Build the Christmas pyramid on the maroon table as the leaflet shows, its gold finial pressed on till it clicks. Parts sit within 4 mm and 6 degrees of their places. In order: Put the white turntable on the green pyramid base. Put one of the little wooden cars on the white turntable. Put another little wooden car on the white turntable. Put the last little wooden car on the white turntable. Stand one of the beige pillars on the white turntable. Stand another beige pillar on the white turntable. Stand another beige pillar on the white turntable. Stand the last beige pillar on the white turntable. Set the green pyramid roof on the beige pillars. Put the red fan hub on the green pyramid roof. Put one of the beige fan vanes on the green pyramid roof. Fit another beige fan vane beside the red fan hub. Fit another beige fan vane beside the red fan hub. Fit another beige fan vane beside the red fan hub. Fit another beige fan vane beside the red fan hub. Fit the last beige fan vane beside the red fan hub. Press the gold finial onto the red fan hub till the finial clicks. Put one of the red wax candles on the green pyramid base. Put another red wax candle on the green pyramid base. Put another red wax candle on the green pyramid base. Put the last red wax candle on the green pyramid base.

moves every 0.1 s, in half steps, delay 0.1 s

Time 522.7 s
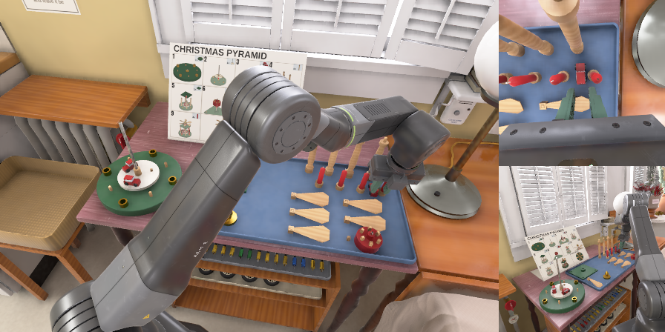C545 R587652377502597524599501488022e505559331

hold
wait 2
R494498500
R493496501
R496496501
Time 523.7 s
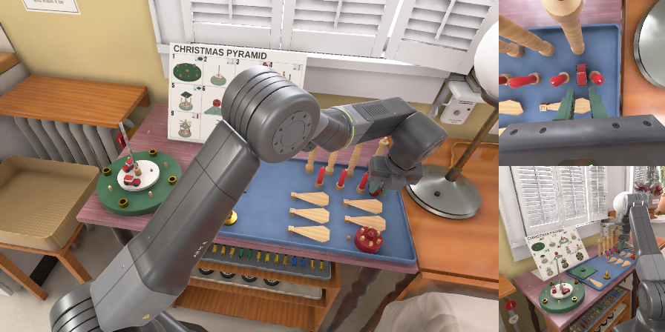C545 R586652378503597524599500487022e505558331

R498522510492502500500
R500528506
R500520503
hold
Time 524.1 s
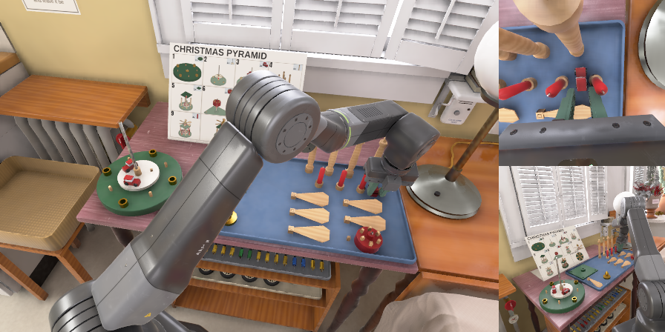C545 R587657380503598519599500486022e507562334

hold
R497498500500500500488
R497498500
hold
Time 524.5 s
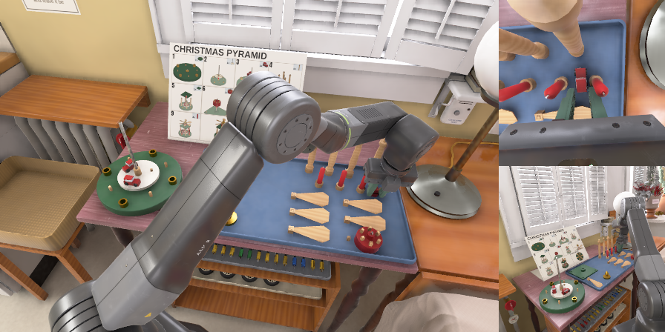C545 R587657380503598519599500486022e507562334

hold
hold
R497498500500500500494
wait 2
R497472497
R494442497501500499500
R489410494502502496500
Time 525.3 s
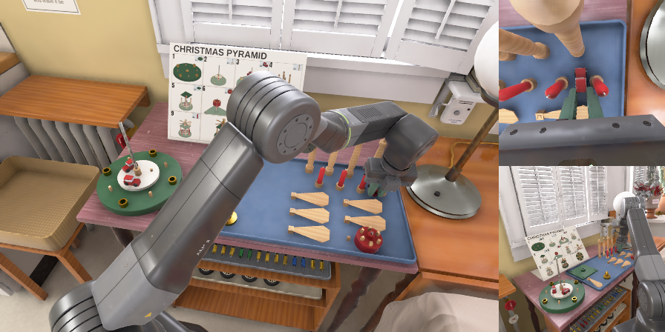C545 R586656380502598519599500486015e506561334

R475396494503502494500
R446406498504498496500
R416432505503494497500
R391462510500492500500
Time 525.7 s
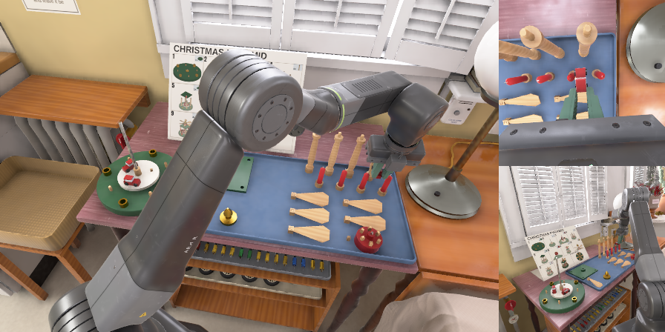C545 R581636379506598521599497486015e497551329

R377482512499490501500
R369496513499488501500
R367502513499486501500
R367504510497486503500
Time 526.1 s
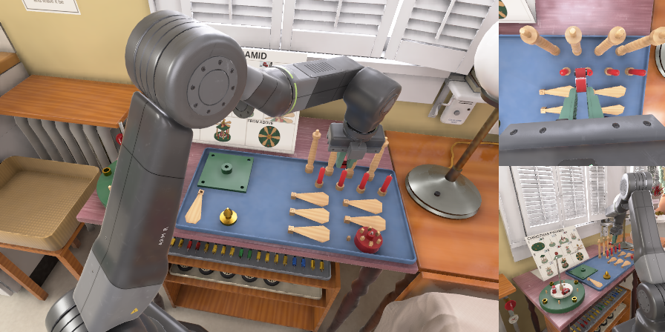C545 R555631382504598521600497493015e479539324

R368506512497488503500
R368506512499488501500
R368506512499488501500
R368506509500486503500
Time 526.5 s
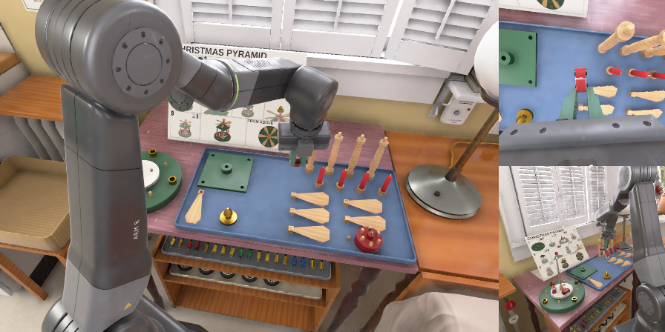C545 R527633384502598520600498503015e464532319

R368506509500486503500
R370506510500488503500
R370506510499488501500
R368506509500486500500
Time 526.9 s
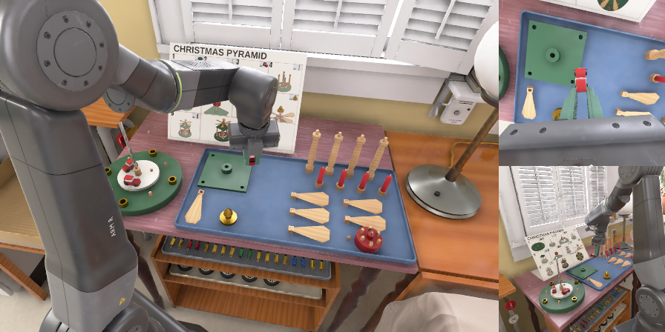C545 R499634387499598519599499512015e451528313

R368506509501486501500
R370508508501488504500
R371508509500488503500
R370508510500486503500
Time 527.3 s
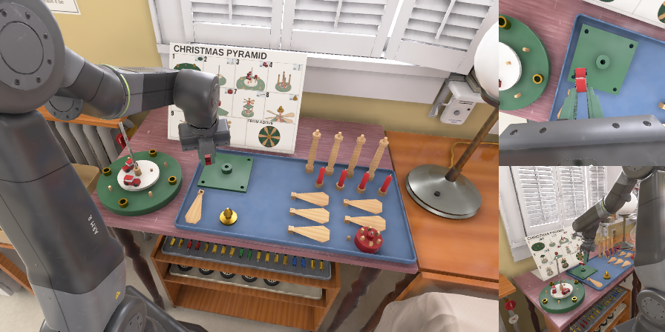C545 R474636388497598519598498521015e443526307

R371510509501486501500
R380518506501488501500
R397524507501490504500
R433532505500494503500
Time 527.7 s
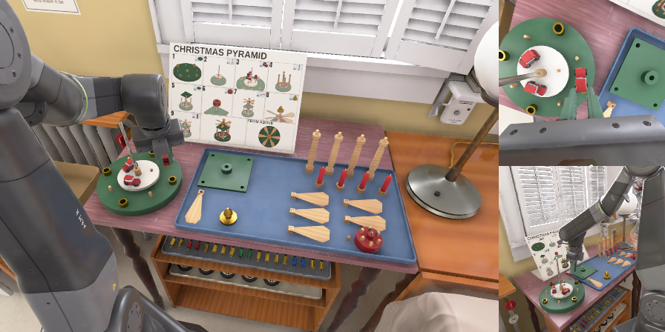C545 R443639390495598519595499531015e437526306

R469536502
R491524503501498501500
hold
hold
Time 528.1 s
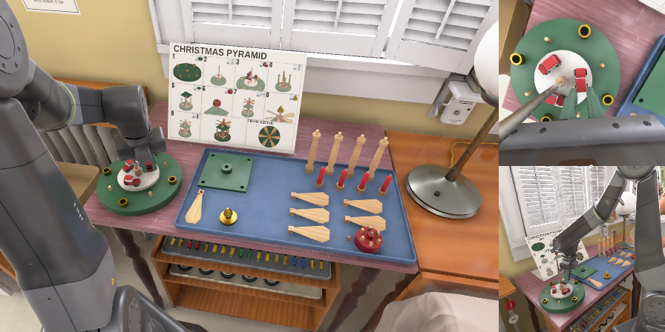C545 R433645391493598519594500534015e434527310

R501498499
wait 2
R501500499
R504500499
hold
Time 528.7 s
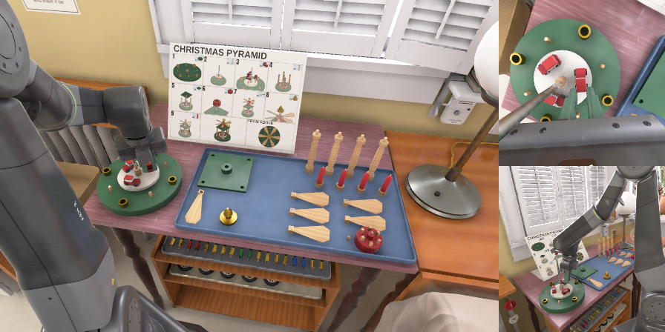C545 R434645391493598519594500534015e435527310

hold
R501500499
hold
R501502499
R499504499497498500500
R499506499
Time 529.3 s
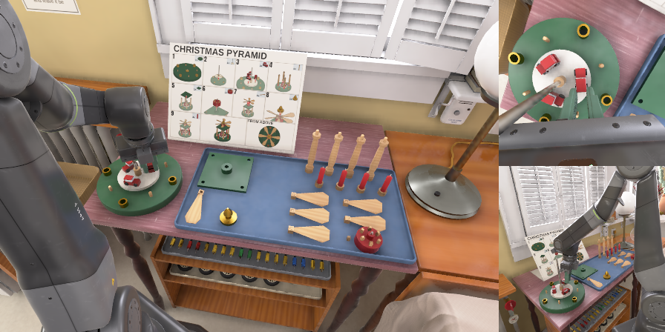C545 R434646391493598519594500534015e435527311

R499508499
R501510499
R501512499
R501508499
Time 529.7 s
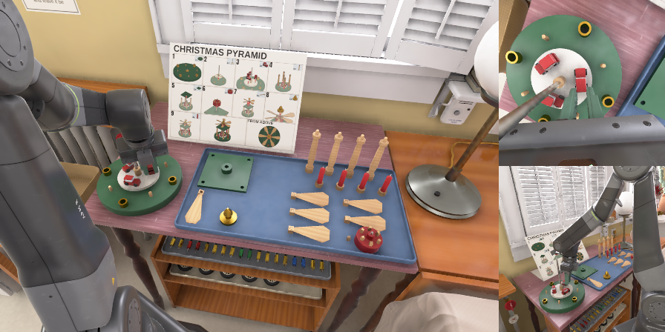C545 R434648391493598518594500535015e434527313

hold
hold
R500500500500500500510
R500500500500500500507
hold
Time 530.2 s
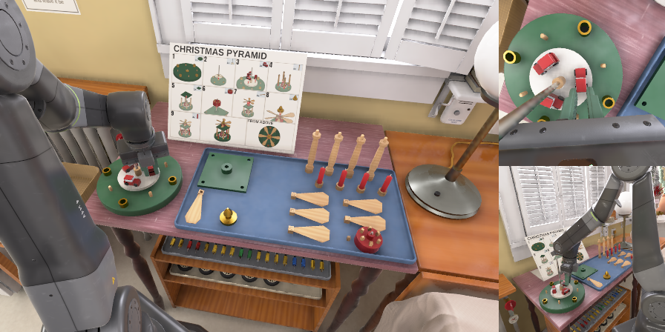C545 R434649391493598518594500535015e434527313

hold
R501498499
R503482494
R510462493
